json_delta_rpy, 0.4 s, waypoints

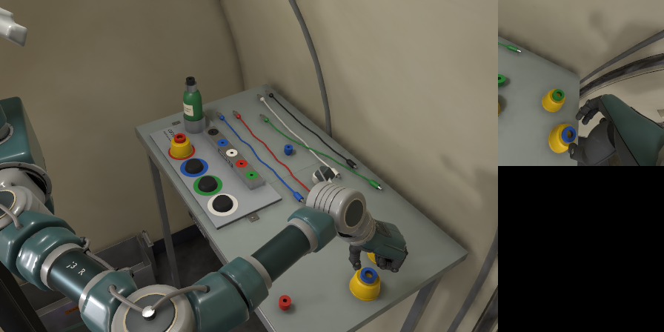R 631 -407 91, 0 0 -100, 97 -24 0, 41, tips 15 19 124, 24 75 125, 6 75 125, -10 40 66, -21 39 59. Base. Camera 202 -756 794, 32 67 -67, 90 -43 0

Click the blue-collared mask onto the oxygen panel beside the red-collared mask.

{"arm": {"position": {"x": 2.6, "y": 1.7, "z": -34.6}, "thumb": {"thumb_x": 0.1, "thumb_y": 0.0, "thumb_z": 0.0}, "index": {"index_x": 0.0, "index_y": 0.1, "index_z": 0.0}, "middle": {"middle_x": 0.0, "middle_y": 0.1, "middle_z": 0.0}, "ring": {"ring_x": -0.1, "ring_y": 0.1, "ring_z": -0.6}, "little": {"little_x": 0.8, "little_y": 0.0, "little_z": 0.0}}, "base": {"forward": -0.1, "left": -0.1, "turn_left": 0.0}}
